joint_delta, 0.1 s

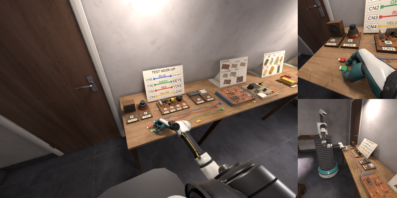R joints -6 25 103 63 -52 12, 432 -212 14, 3 71 -70, 100 -4 0, 12, tips 15 28 124, 15 66 126, 6 43 74, -10 40 66, -21 39 60. Torso joints 386. Base. Head -20 42. Camera 77 -33 694, 69 -25 -68, -34 -94 0

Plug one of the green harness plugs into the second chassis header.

R499499499500501498501t500500500i500500500m500500500l500500500 B500500500
